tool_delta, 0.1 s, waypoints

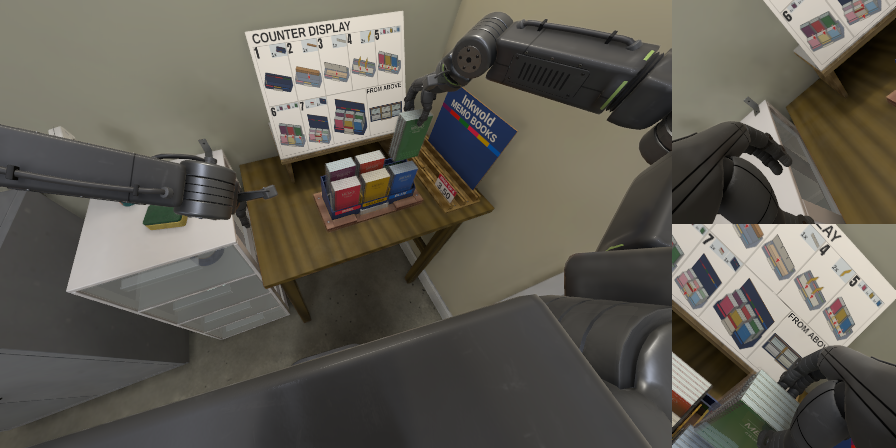R 196 342 538, 1 100 -1, -34 1 94, 33, tips 13 17 104, 20 63 105, 6 63 105, -9 36 47, -18 35 43. L -201 414 296, 0 100 0, 43 0 -90, 48, tips 13 -9 105, 20 -69 106, 6 -69 106, -8 -34 55, -18 -33 50. Base. Head -15 57. Camera 592, 0 84 54, 100 0 0

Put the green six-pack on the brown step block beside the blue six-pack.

R504516509499500500485t501514497i499494499m500492498r500500500l501500500 L501500500500500500501t500500500i501500500m500500500r500500500l501500500 B500500500 E501500
